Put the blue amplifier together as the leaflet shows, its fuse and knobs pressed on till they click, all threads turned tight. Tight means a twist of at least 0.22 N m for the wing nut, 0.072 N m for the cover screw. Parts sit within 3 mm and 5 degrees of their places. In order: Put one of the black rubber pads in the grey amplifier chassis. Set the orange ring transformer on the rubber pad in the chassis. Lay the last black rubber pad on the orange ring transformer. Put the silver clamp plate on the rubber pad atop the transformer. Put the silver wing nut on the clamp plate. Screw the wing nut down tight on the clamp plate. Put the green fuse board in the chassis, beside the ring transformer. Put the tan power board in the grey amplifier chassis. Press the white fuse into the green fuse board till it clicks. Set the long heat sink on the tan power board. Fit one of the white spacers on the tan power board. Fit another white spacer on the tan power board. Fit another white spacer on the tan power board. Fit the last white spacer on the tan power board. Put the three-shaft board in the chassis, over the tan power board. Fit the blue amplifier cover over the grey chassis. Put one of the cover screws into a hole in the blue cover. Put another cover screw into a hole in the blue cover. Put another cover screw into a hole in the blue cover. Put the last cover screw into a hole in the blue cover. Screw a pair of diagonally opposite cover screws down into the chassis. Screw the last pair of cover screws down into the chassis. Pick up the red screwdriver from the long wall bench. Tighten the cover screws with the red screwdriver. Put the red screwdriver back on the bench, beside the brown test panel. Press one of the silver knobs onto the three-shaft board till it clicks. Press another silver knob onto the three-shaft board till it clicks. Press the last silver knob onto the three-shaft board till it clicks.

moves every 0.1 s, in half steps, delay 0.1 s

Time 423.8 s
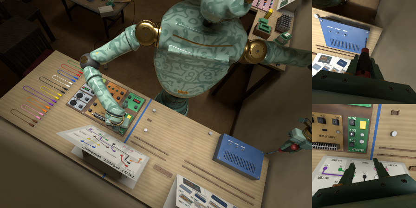C563 R470727320499600500599501485054e434665381 L681693286490595471595500468033e699628370

L478496450500428500500
L478498450500428500500
L476498449500428500500
L476500449498428500500e470536428
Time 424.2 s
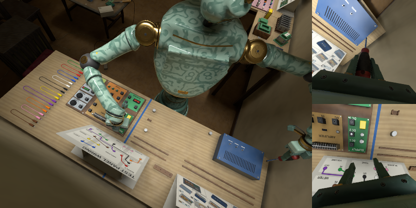C563 R470727320499600500599501485054e434665381 L677692274507595471598500521033e695637358

L478502452498426500500
L478504454498426500500
L477510456500428500500
L479516458500430500500
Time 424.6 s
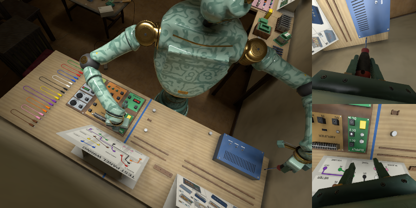C563 R470727320499600500599501485054e434665381 L672693264522595477573500569033e686644341

L483526471500436500500
L489530484500448500500
L495520493498470500500
hold
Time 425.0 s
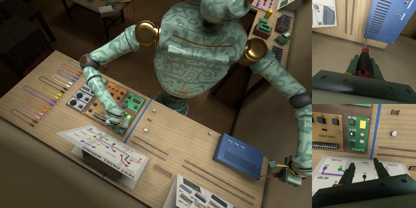C563 R470727320499600500599501485054e434665381 L669698258529595489538499593033e678647332

L502500502500498500500
hold
L500500502
L500502502
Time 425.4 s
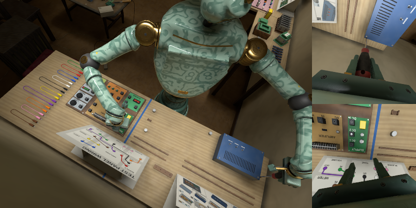C563 R470727320500600500599500485054e434665381 L669699258530595489536500593033e678647332

L502510502
L502520500498500500500
L500518500
L500512500
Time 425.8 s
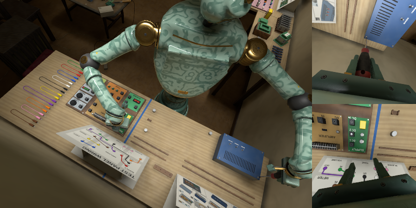C563 R470727320500600500599500485054e434665381 L669702258530595488536500593033e678648333

L500508502
L500508502
hold
L500506500
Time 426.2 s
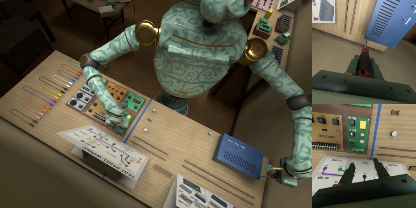C563 R470727320500600500599500485054e434665381 L669703258530595488536501593033e678648333

hold
hold
hold
L500506500500516500500
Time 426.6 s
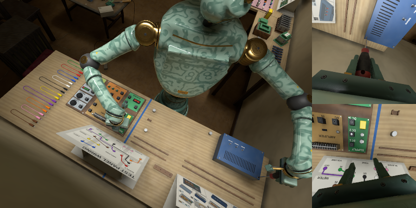C563 R470727320500600500599500485054e434665381 L669703258530595488536500593033e677648333

L498506498500532500500
L500506498500538500500
L500506498500538502500
L500506498500538500500
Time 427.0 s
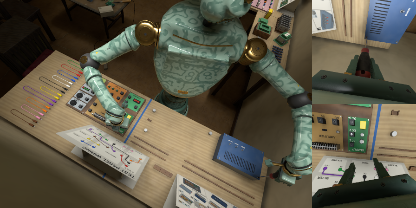C563 R470727320500600500599500485054e434665381 L669703258526595481558500582033e680648336

L498506498500538500500
L498506498500538500500
L498506498500538500500
L498506498500538500500
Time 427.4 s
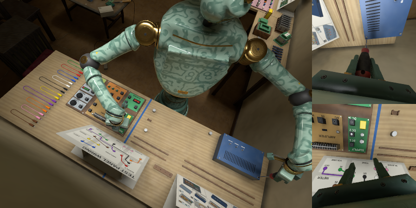C563 R470727320500600500599500485054e434665381 L669703257520595475578500562033e683648339

L498506500500538500500
L498506500500538502500
L498506498500536500500
L500506498500522500500
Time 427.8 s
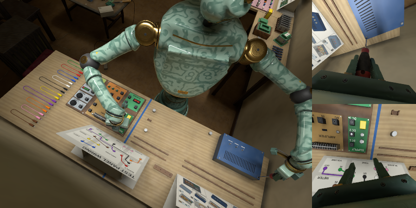C563 R470727320500600500599500485054e434665381 L668703257513595470592500539033e685648342

L500506500
hold
hold
L500506500500516502500
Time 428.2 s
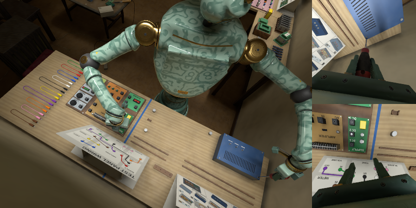C563 R470727320500600500599500485054e434665381 L668703257512595470593500536033e685648342

L498506500500530500500
L498506500500534500500
L498506500500534500500
L498506500500534500500
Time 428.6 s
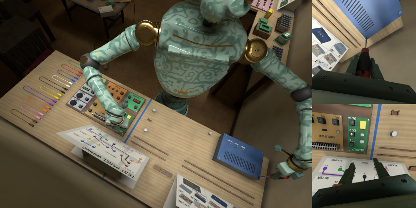C563 R470727320500600500599500485054e434665381 L668703257504595468599500514033e686647344

L498506500500534500500
L498506500500534500500
L498506500500534500500
L498506500500534500500
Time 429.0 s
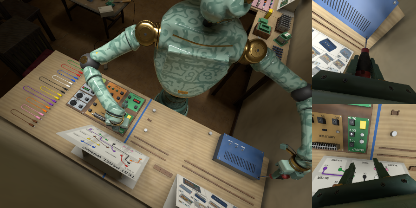C563 R470727320500600500599500485054e434665381 L667703257496595468599500489033e687647345

L500504500500532500500
L500504500500520500500
hold
hold
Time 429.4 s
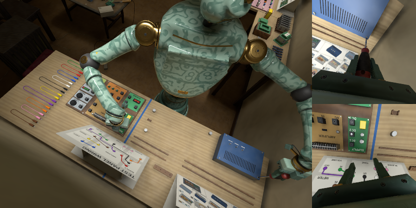C563 R470727320500600500599500485054e434665381 L667703257491595469597500474033e687648345

L500504502500514500500
L500506502500528500500
L498506502500534500500
L498506502500534498500
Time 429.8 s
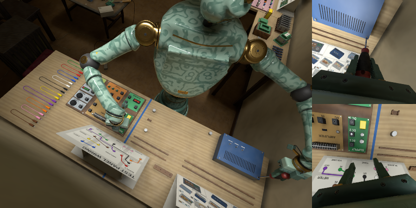C563 R470727320500600500599500485054e434665381 L667703257486595471591501459033e687648345

L498506502500536498500
L500506502500536500500
L500506502500536500500
L498506502500536498500
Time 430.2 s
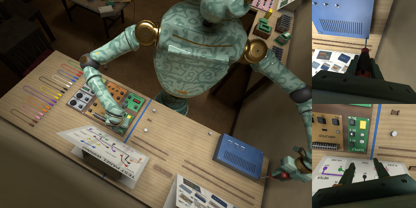C563 R470727320500600500599500485054e434665381 L667703257480595475579501438033e685649343

L498506502500536498500
L500506502500534500500e491500484
L500506502500524500500
hold
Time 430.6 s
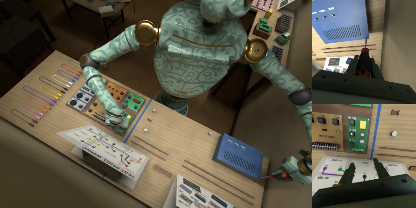C563 R470727320500600500599500485054e434665381 L667703258475595480564501423033e684649341

hold
R519490493509516497500 L500504500500494498500
R541480487517532495500 L500500500500488500500
R556472481521542494500 L502492500
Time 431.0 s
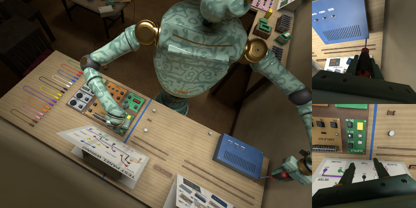C563 R474725318502600506597500474054e436665377 L667703258476595479567500426033e684649341

R562468480524548492500 L500480500
R565466479524550488500 L494462501500502500500
R565466479525550486500 L483450505497506504500
R567466477523548484500e526498456 L451456514495512507500
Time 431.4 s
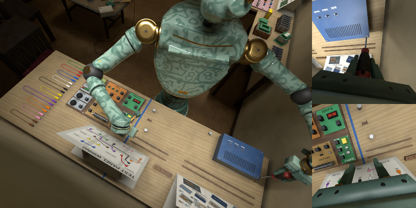C563 R488719314515597520581500441054e442664363 L665697258475594479566501425033e685647342

R569466475519550481500 L419468521492516511500
R567466475518550479500 L400484526491520515500
R566464473516550478500 L394492528491520515500
R568464473514550476500 L391500530491522515500
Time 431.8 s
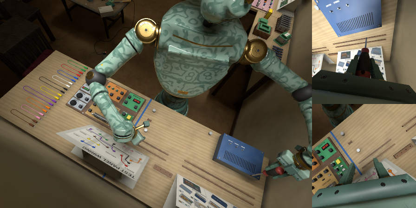C563 R502711308537590524554501416054e446663357 L646692263464590477556501417033e687647345

R568464471510550475500 L391500530491522517500
R568464469509550473500 L391500530491522517500
R567464467507550473500 L391500530493520517500
R565466466503550472500e508528512 L391500530493520517500
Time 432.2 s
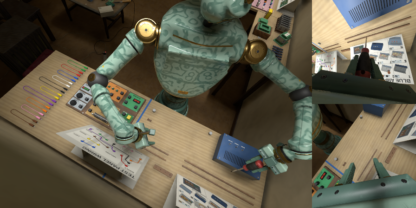C563 R517704301559580512519501402054e448665356 L623693269451584478542501409033e685651344

R563466466500548474500e509532516 L391500530495522517500
R553470473498542477500 L393500530495522517500
R540476478497534481500 L393500532495522517500
R522486488498520487500 L393498532495520517500e468528476
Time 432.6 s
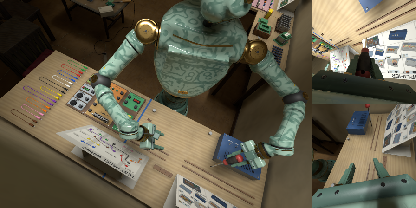C563 R529698295572569492488501401054e450671359 L599693275437576484527502404033e680657340

L393498532495520517500
R500498500498500500500 L393498530495520517500
L393500532497520516500
L395498533499520516500
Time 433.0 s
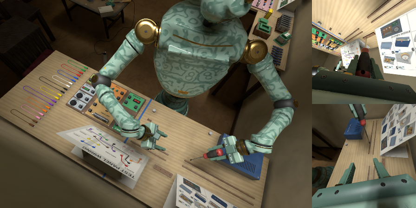C563 R529697294573567489486500401054e450671359 L576693282427568492512501401033e671664334

L397498533499520518500
L397500533499520518500
L399506531499520518500
L410518527499518516500
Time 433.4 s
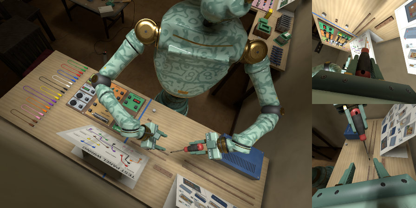C563 R529697294573567489486500401054e450671359 L554693289418558504496502400033e657673329

L427532524500516514500
L455538517500512512500
L480538509501508508500
L495522503
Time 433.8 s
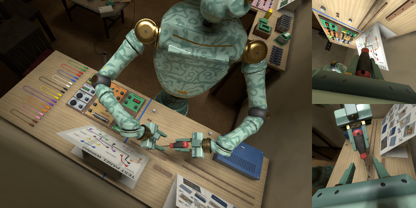C563 R529697294573567489486500401054e450671359 L543701293414550513486501401033e647680330

L502508500500502500500
L502500500
hold
hold
hold
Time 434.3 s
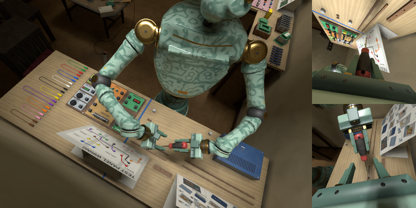C563 R529697294573567489486500401054e450671359 L543702293415550513485501401033e647680330

R502500500
R502502500
hold
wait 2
R512514502
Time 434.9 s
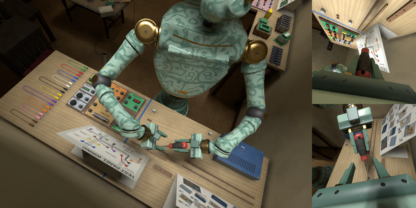C563 R530697294573567489486500401054e450671359 L543702293415550513485501401033e647680330

R524530500500500502500
R529534499
R529528497 L500498502500500502500
R529526499 L500498502
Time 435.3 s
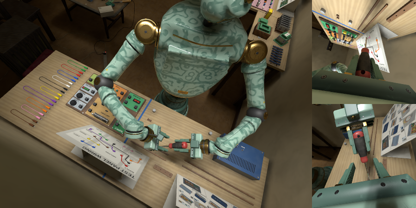C563 R534703294573568489486500401054e454675358 L543702293415550513485501401033e647680330

R527524498
R523520498
R519516497
R513512498
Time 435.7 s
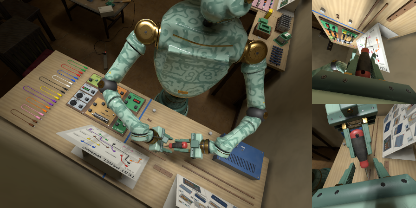C563 R540708293573568489486500401054e458677357 L543702293414550513485501401033e647680330

R508506499
R504502501
hold
hold
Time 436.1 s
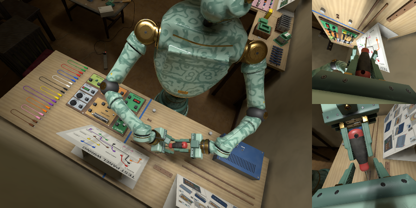C563 R541710293573568489486500401054e459678356 L543702293414550513485501401033e647680330

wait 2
R500498502500500500460
R500498502500500500460
R500500500500500500460
R500500500500500500473
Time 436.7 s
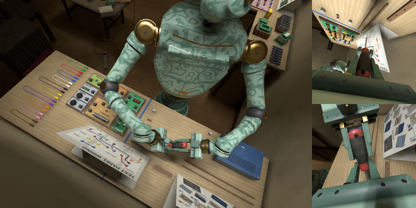C563 R541710293573568489486500401026e459678356 L543702293414550513485501401033e647680330

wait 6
L500498500500500500521
hold
hold
hold
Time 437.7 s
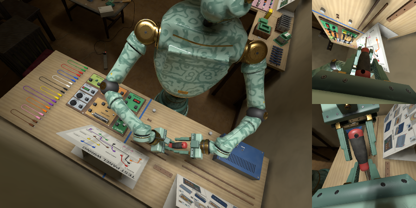C563 R541710293573568489486500401026e459678356 L543702293414550513485501401054e647680330

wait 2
L506496501
L518490499
L535478496
L554468493
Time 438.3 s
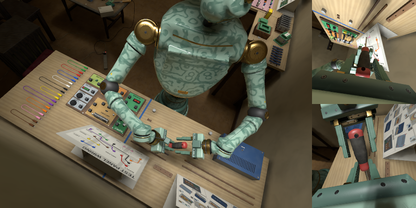C563 R541710293573568489486500401026e459678356 L547700292414550513485501401054e650679330

L571458490
L583450488
R489502506501498504500 L581466491499492494500
R469506515502494511500 L566498495498478486500
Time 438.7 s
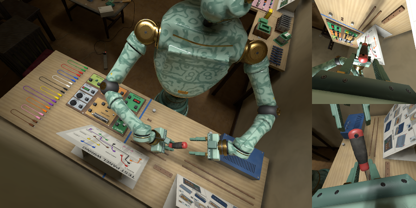C563 R540710293572569490486500401026e459678356 L563691290415551511488501401054e662672333

R445512525501490516500 L557526500500468478500
R424516532502486523500 L559538502503460472500
R410520537503482529500 L562538503503456470500
R404522540501480531500 L564538503505456470500
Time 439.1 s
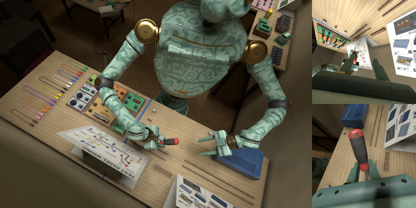C563 R525713299561579497496500400026e451672359 L576698289427567488517501401054e674667339

R400522540501480531500e461474526 L566538505507456471500
R400522540501480533500 L566538505509456471500
R400522540499480532500 L566536505513456474500
R400522538497480532500 L568538508515456474500
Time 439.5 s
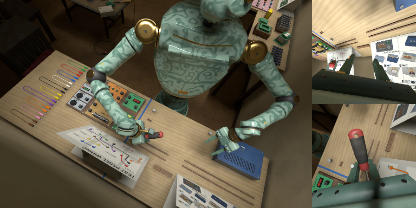C563 R504718308541591504510499401026e442666366 L590706290448581473548501412054e680663344

R400522538497482532500 L567538509517456474500
R398520537497482532500 L567538511520456475500
R404518536495482530500 L567536511522456477500
R413518532493482527500 L567536511524456480500
